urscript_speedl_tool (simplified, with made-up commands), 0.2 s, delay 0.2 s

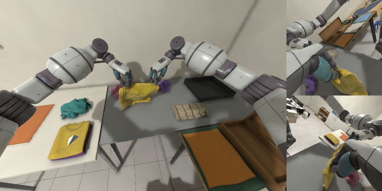R 86 369 544, -13 99 -5, -89 -14 -43, 0, tips 21 50 152, 31 60 154, 6 61 153. L -112 370 511, 13 99 -3, -95 13 30, 0, tips 21 -45 154, 29 -66 155, 4 -63 155. Base. Head -10 42. Camera 1415, 0 67 74, 100 0 0

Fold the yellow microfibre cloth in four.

right: speedl(in_tool([0.071, 0.012, 0.062, 0.02, -0.01, -0.04]), a=5)
right: rq_move(255)
right: set_thumb([0.000, 0.000, 0.000])
right: set_index([0.000, 0.000, 0.000])
right: set_middle([0.000, 0.000, 0.000])
left: speedl(in_tool([0.064, -0.026, 0.061, 0.02, 0.01, 0.02]), a=5)
left: rq_move(255)
left: set_thumb([0.000, 0.000, 0.000])
left: set_index([0.000, 0.000, 0.000])
left: set_middle([0.000, 0.000, 0.000])
set_base([0.000, 0.000, 0.00])
set_head([0.00, 0.00])
